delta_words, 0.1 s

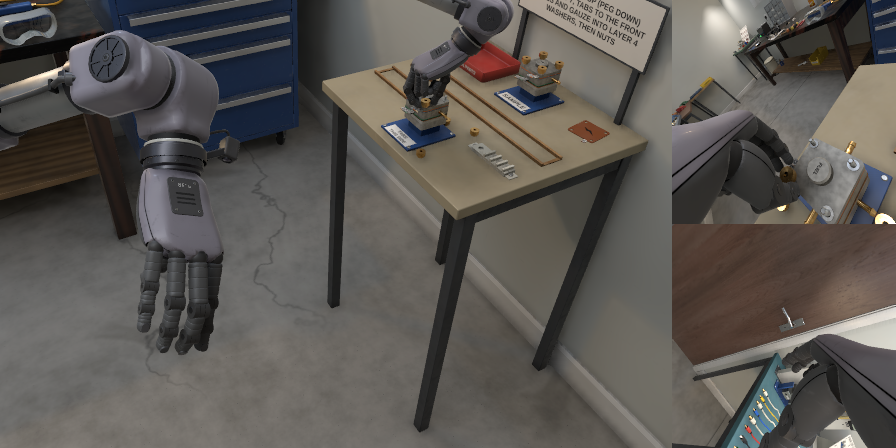R -158 506 438, -36 87 -35, 56 -10 -82, 96, tips 15 -12 123, 26 105 124, 5 106 125, -16 106 122, -40 102 103. L 210 694 1192, -1 100 0, 100 1 7, 21, tips 15 -28 125, 22 -65 126, 5 -64 126, -11 -40 66, -27 -37 60. Base. Camera 797, 2 66 75, 100 -3 0

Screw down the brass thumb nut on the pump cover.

R right 0t500500500 L right 0 tipaway 0 close 9t500494500i499506500m500506500r500500500l500500500
